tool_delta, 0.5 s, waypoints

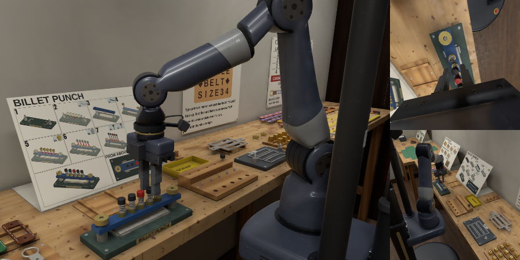R -94 320 691, 0 100 0, 74 0 -67, 27. Base. Camera 413, 1 26 97, 100 -3 0

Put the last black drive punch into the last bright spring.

R548490471500500500500 B500500500
